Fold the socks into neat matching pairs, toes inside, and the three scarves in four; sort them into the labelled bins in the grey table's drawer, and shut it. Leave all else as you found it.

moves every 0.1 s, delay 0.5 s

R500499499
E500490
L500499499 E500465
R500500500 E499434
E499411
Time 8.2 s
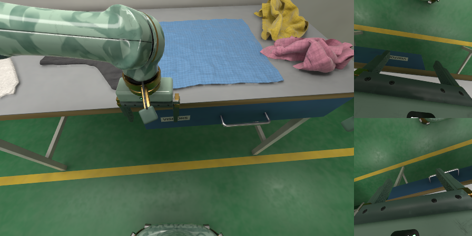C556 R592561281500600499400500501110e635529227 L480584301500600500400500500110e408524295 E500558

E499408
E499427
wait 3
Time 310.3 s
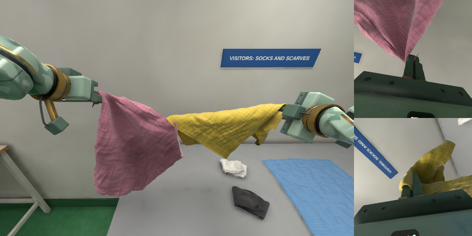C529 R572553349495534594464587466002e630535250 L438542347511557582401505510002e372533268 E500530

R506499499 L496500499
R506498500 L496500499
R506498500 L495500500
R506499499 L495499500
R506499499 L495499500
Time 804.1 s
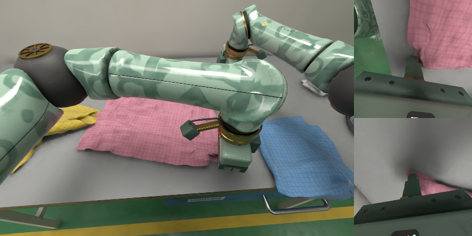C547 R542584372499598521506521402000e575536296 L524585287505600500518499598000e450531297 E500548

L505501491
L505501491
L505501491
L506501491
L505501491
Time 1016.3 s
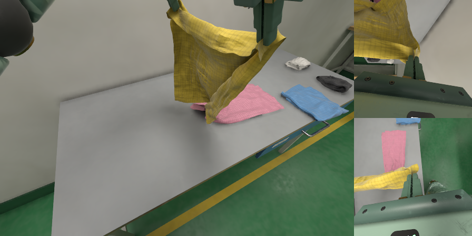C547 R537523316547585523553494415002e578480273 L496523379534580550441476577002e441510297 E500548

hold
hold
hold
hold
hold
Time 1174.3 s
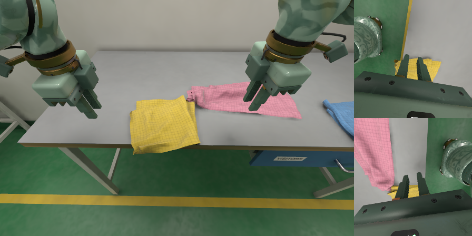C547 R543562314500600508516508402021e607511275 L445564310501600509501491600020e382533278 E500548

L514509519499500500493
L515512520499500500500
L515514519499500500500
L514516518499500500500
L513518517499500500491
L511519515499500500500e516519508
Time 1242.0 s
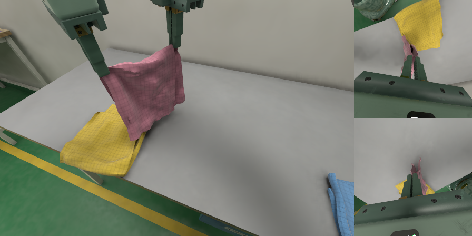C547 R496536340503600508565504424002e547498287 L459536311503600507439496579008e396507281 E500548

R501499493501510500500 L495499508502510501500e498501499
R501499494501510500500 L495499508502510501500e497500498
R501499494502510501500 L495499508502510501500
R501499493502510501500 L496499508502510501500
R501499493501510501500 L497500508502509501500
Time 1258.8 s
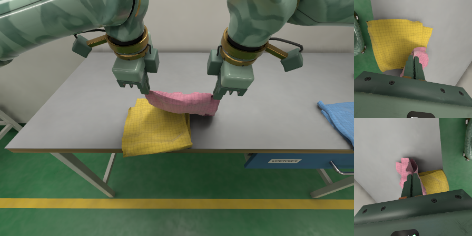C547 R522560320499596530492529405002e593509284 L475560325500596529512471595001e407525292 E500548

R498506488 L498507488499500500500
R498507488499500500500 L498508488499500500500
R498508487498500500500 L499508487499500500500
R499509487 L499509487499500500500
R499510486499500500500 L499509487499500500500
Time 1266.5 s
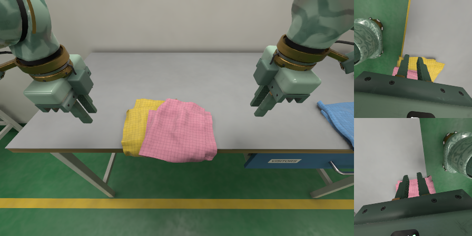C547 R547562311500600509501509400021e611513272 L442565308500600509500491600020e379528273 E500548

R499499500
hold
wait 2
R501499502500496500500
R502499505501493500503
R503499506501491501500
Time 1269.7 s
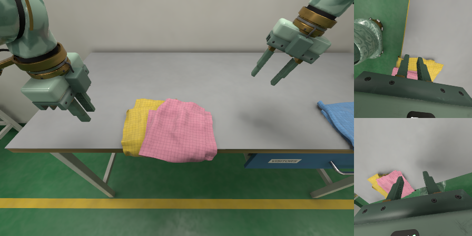C547 R558558338476597505592524470049e610515274 L442565308500600509500491600020e379528273 E500548

R504498506502491501500
R503499504501493501500
R501499502501496500500
hold
hold
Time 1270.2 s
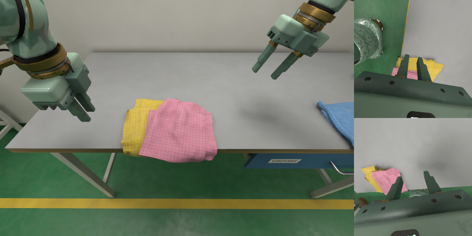C547 R560557342473596501596527494053e607515277 L442565308500600509500491600020e379528273 E500548

hold
hold
B501497500
B502491500
B502485500
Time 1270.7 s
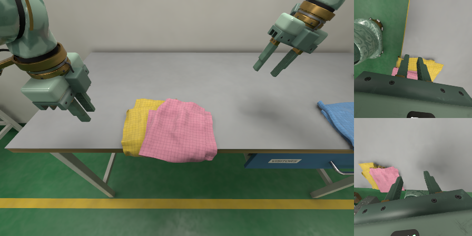C547 R561557344473596500596527501053e606515278 L442565308500600509500491600020e379528273 E500548

R502500500 B503479500
B505473500
B506468501
B507462501
B508457501
B509452500
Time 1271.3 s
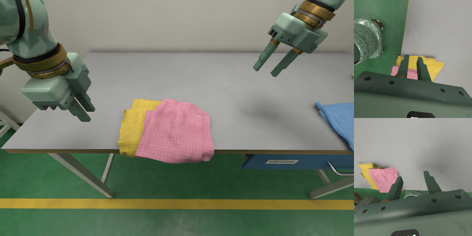C547 R561557344473596500596527501053e607515278 L442565308500600509500491600020e380528273 E500548

B510448500
B510444501
B511440501
B511437501
B512435501
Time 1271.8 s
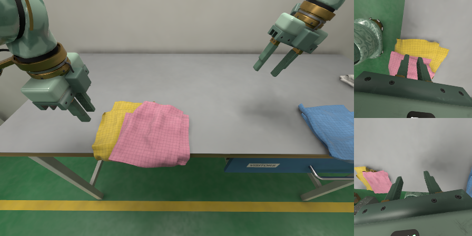C547 R561557344473596500596527501053e609515278 L442565308500600509500491600020e382528274 E500548

B512433501
B513431501
B513430501
B513429501
B513429500
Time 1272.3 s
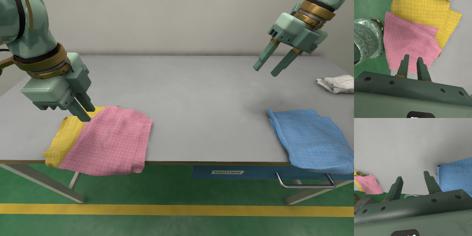C547 R561557344473596500596527501053e609515278 L442565308500600509500491600020e382528274 E500548

B513430500
B512431501
B512433501
B512435501
B512438501
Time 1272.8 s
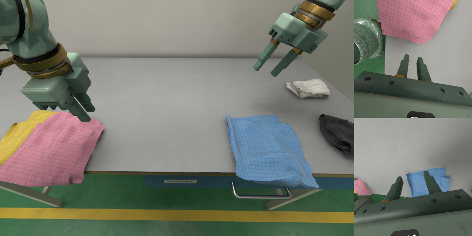C547 R561557344473596500596527501053e610515278 L442565308500600509500491600020e383528274 E500548

B511441501
B510445501
B509449500
B508453500
B508457501
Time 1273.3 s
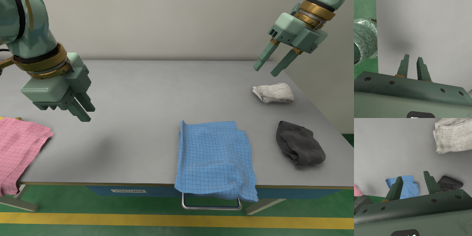C547 R561557344473596500596527501053e609515278 L442565308500600509500491600020e382528274 E500548

B507462501
B506468500
B505474500
B503480500
B502486500
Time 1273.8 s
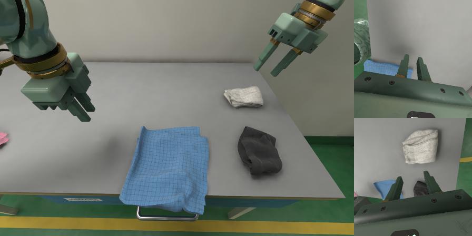C547 R561557344472596500596528501053e608515278 L442565308500600509500491600020e381528274 E500548

B502492500
hold
hold
hold
hold
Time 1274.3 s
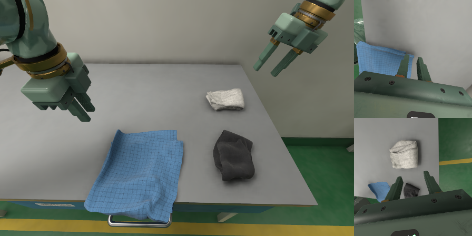C547 R561557344472596500596528501053e606515278 L442565308500600509500491600020e379528273 E500548

hold
hold
R497504501500499500500
R494509504500498500500
R491514505500497500500
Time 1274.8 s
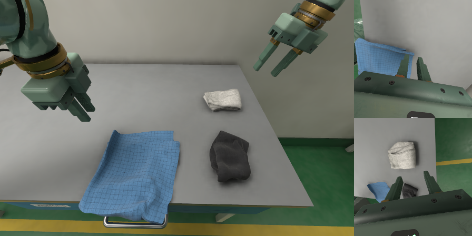C547 R561557344473596500596527501053e606515278 L442565308500600509500491600020e379528273 E500548

R490515505500496500505
R490517505500496500500
R490519505500496500500
R491521504500496500500
R491521503500496500500
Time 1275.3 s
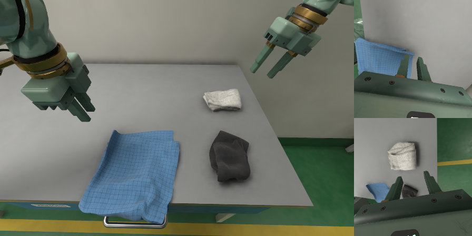C547 R559561345473596499596527503053e604516280 L442565308500600509500491600020e379528273 E500548

R492521501500497500500
R493521500501498500503
R494520499
R495518499
R496516499
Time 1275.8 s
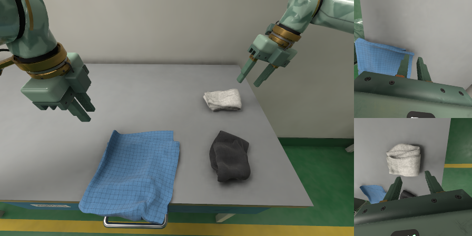C547 R553572348473596496596527511058e600522284 L442565308500600509500491600020e379528273 E500548

R496512499
R498507499
hold
hold
hold
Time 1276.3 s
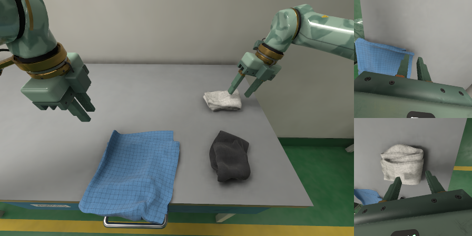C547 R550583348473596496595527513061e599527285 L442565308500600509500491600020e379528273 E500548

hold
hold
hold
R501499500
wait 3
R499502499
R499505499
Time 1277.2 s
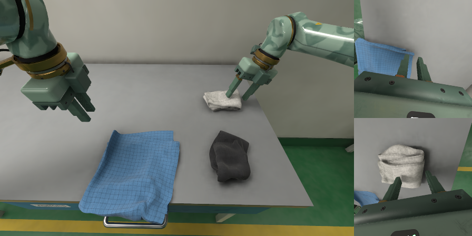C547 R550585348473596497595527513061e599528286 L442565308500600509500491600020e379528273 E500548

R499507500499500500500
R500507500
R500504499
hold
hold
hold
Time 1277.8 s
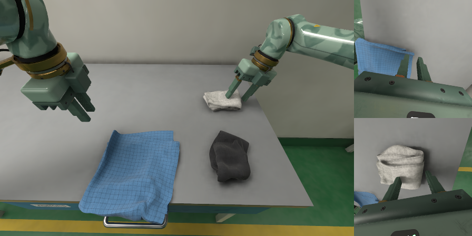C547 R550587348473596496595527513061e599529286 L442565308500600509500491600020e379528273 E500548

hold
R500500499
R500502499
R500503500
R500502500
R500502499
R500503499
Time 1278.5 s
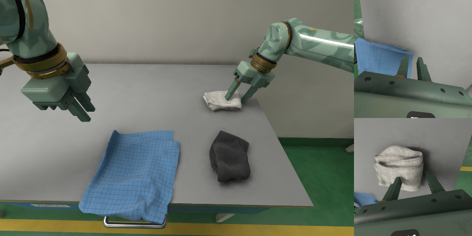C547 R550588348473596496595528513061e599530286 L442565308500600509500491600020e379528273 E500548

R500503500
hold
hold
R500503500500501501494
R499503499
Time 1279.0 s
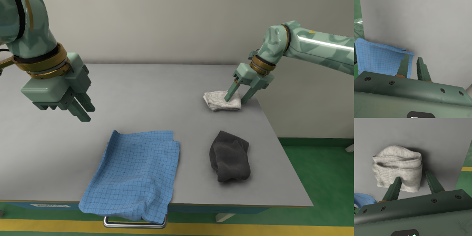C547 R550590348473596496595528513061e599531286 L442565308500600509500491600020e379528273 E500548

R498503499500500501493
R496502499
R496502499500500500495
R496502499
R497502499500499501490
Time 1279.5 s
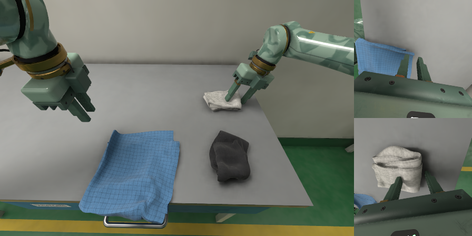C547 R550590348473596496595528512055e599531286 L442565308500600509500491600020e379528273 E500548

R496502499500499501490
R497501499500500500497
R497501499
R497501499500500500495
R497502499
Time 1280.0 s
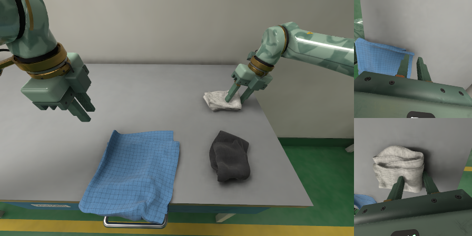C547 R548590348473596496595528513036e599531287 L442565308500600509500491600020e379528273 E500548

R498502499500500500494
R497502499
R498502499500500500494
R498502499
R498503499
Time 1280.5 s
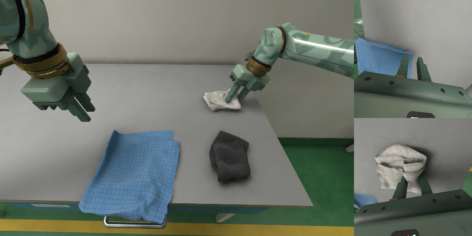C547 R547591348472596496595528513029e598531287 L442565308500600509500491600020e379528273 E500548

hold
hold
R499503500500500499490
R499503500500500499490
R501504500500500499493
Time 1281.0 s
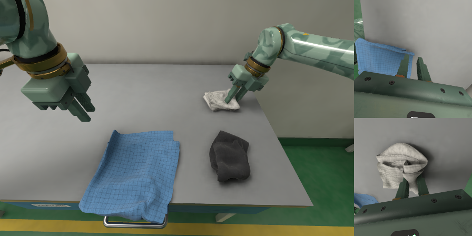C547 R545591348472596496595528513019e598532287 L442565308500600509500491600020e379528273 E500548

R501504500500500500493
R501504500500501500494
R501504500500501499494
R502504500500500499494
hold
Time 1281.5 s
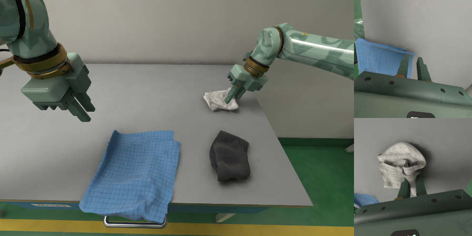C547 R545590348472596496595528513012e598531287 L442565308500600509500491600020e379528273 E500548

hold
hold
hold
R500500500500500500500
R500497500
R501496500500500499500
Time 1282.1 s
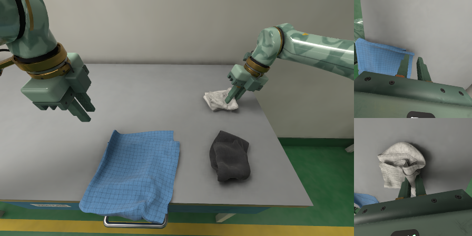C547 R545590348472596496595529513011e598532287 L442565308500600509500491600020e379528273 E500548

R500492500
R499488500
R498485500500501499500
R496484500
R494484499500500498500
R492484499501501497500
R491483499501501496500
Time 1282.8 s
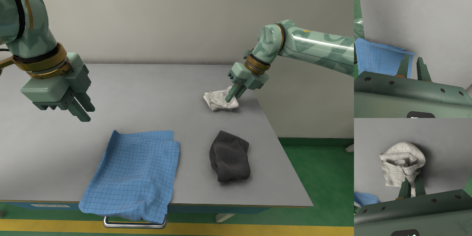C547 R544587347472596496595528513011e598529287 L442565308500600509500491600020e379528273 E500548

R490483498501501496500
R490483498501501496500
R491482498500502496500
R494482497500502496500
R497482496500501496500
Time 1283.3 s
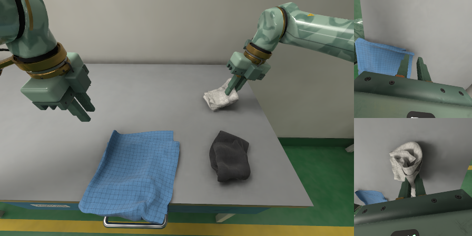C547 R542579347476597498596524512011e595524288 L442565308500600509500491600020e379528273 E500548

R498482496500501496500
R498482495500502496500
R499482494500502496500
R500483493500502497500
R500483493500501497500
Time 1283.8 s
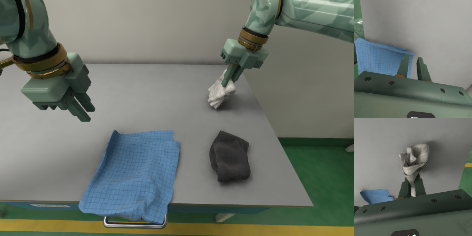C547 R537569347484599499598516509011e590517289 L442565308500600509500491600020e379528273 E500548

R500484493499501497500
R500485493499502497500
R500486494500502497500
R500488494500501497500
R500490495
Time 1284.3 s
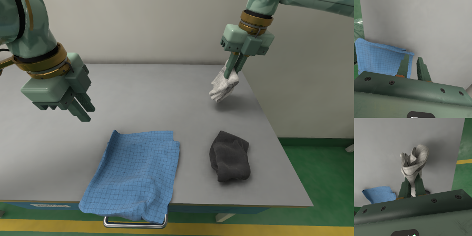C547 R537560344490600500599510505011e588510287 L442565308500600509500491600020e379528273 E500548

R500494497
hold
hold
hold
hold
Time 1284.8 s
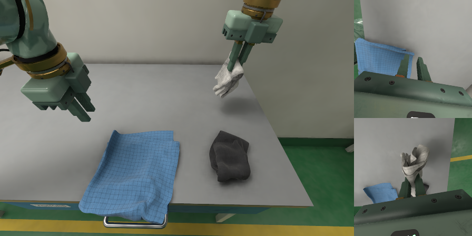C547 R537553341495600500600505503011e587505286 L442565308500600509500491600020e379528273 E500548

hold
hold
hold
hold
hold
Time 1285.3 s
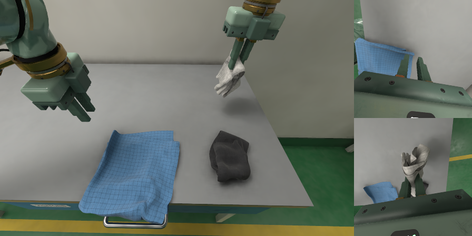C547 R537552340495600499600505503011e587505286 L442565308500600509500491600020e379528273 E500548

hold
hold
hold
hold
hold
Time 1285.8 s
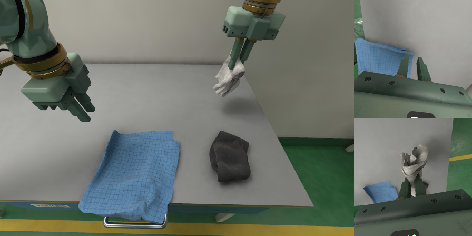C547 R537552340495600499600505503011e587505286 L442565308500600509500491600020e379528273 E500548

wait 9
B498500500
B492500500
R501499498 B484499500
B475499500
B467499500
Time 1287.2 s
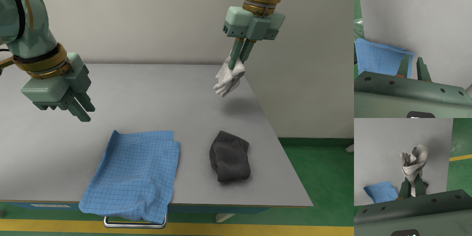C547 R537552340495600499600505503011e587505286 L442565308500600509500491600020e379528273 E500548

B461499500
B455499500
R500499499 B448498500
B443498500
B439498500
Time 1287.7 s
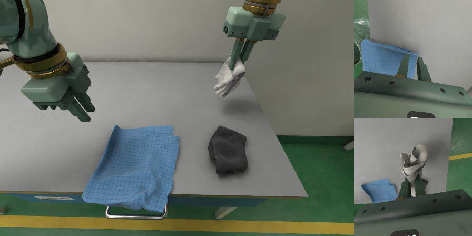C547 R537552340495600499600505503011e587505283 L442565308500600509500491600020e379528271 E500548

B435498500
B433498500
B431498500
B431498500
B431497500
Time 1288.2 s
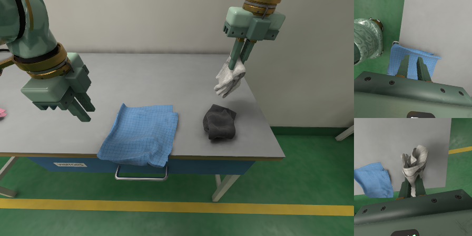C547 R537552340495600499600505503011e587505282 L442565308500600509500491600020e379528270 E500548

B432497499
B434498499
B438498500
B443498500
B447498500
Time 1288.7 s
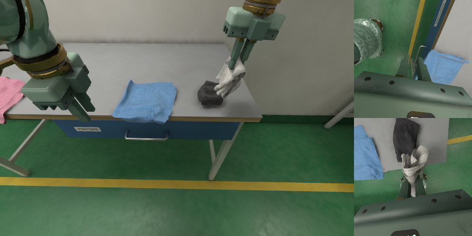C547 R537552340495600500600505503011e587505282 L442565308500600509500491600020e379528269 E500548

B453499500
B459499500
B466499500
B473499500
B481499500
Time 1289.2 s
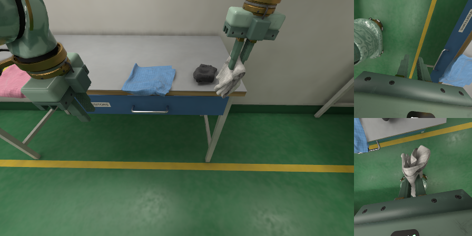C547 R537552340495600500600505503011e587505283 L442565308500600509500491600020e379528270 E500548

B490500500
hold
hold
hold
hold
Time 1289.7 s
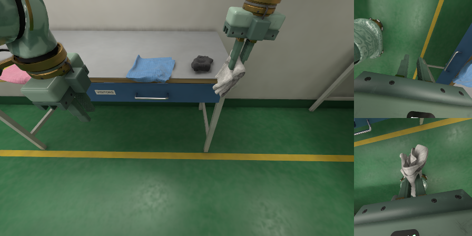C547 R537552340495600500600505503011e587505285 L442565308500600509500491600020e379528273 E500548

hold
hold
hold
hold
hold
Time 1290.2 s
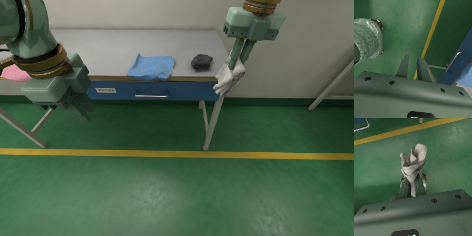C547 R537552340495600499600505503011e587505285 L442565308500600509500491600020e379528273 E500548

hold
hold
hold
hold
hold
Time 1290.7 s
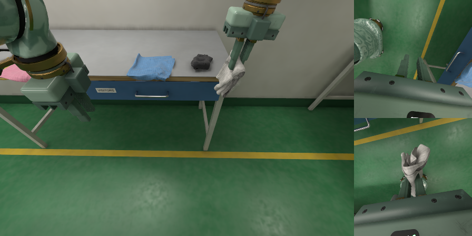C547 R537552340495600499600505503011e587505285 L442565308500600509500491600020e379528273 E500548

hold
hold
hold
hold
hold
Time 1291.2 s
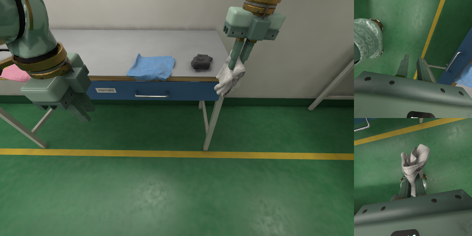C547 R537552340495600499600505503011e587505285 L442565308500600509500491600020e379528273 E500548

hold
hold
hold
hold
hold
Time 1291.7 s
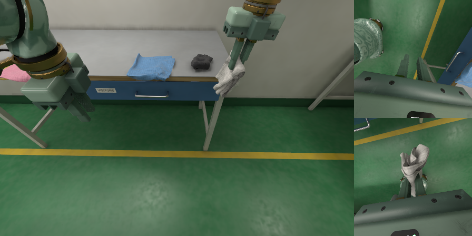C547 R537552340495600499600505503011e587505285 L442565308500600509500491600020e379528273 E500548

L502504505503500500500
L505508511507500500500
L507511515509500500500
L507513518510500500503
L508515520511500499500
L509516522512500500500
L509517524514500500500
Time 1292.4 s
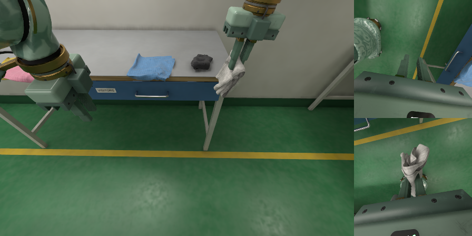C547 R537552340495600500600505503011e587505285 L443567311500599514500486599020e379530274 E500548

L510518526514500499504
L510519527515500499500
L511519529516500500500
L511520530516500500500
L511521531515500500504
